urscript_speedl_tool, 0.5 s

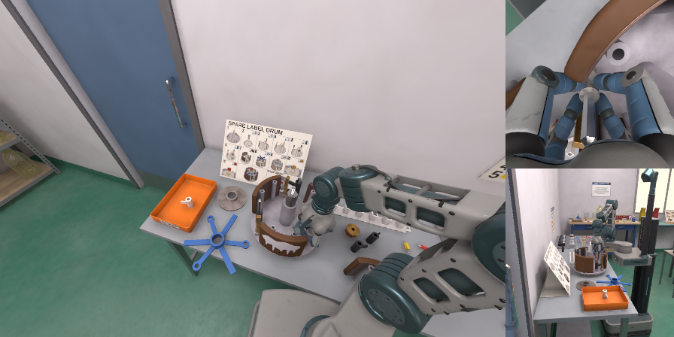R 198 610 292, 0 100 -1, 10 1 100, 19, tips 0 -19 156, 20 0 156, 0 19 156, -21 0 157. Base. Camera 740, 0 71 70, 100 0 0

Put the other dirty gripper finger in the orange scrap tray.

speedl(in_tool([-0.001, -0.001, -0.161, 0.00, 0.00, 0.00]), a=5)
rq_move(248)
set_thumb([0.000, 0.000, 0.000])
set_index([0.000, 0.000, 0.000])
set_middle([0.000, 0.000, 0.000])
set_ring([0.000, 0.000, 0.000])
set_base([0.000, 0.000, 0.000])
